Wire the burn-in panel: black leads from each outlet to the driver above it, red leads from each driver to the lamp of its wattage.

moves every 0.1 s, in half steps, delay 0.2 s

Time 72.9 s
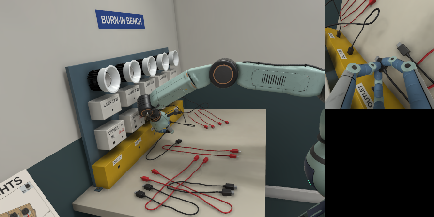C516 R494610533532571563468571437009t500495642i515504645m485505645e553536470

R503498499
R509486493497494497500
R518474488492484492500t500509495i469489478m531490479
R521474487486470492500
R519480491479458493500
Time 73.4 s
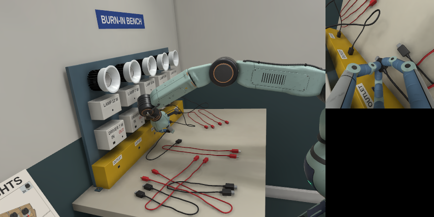C516 R495609533532571563469571437009t500495642i515505645m485505645e553534469

R517488492476448496500
R512492492477440499500
R509496495480436502500i468490477m532490478
R508500497482434507500
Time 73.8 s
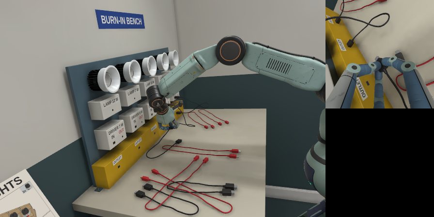C516 R499604530516578560495562421009t500495642i515505645m485505645e561514469

R505502498485432511500t500508496
R505504498490434513500m532490477
R503510499495434517500t500507496i467490476
R498514499500434522500
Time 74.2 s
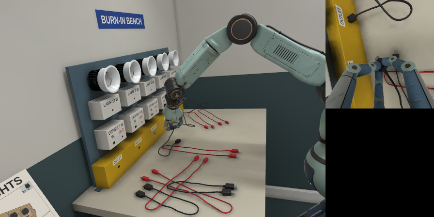C516 R499605529485586549534551421009t500495642i515505645m486506645e573499471

R493512506509438525500t500507496
R492514509514440530500t500506497
R488518508516448529500
R483518510519460527500
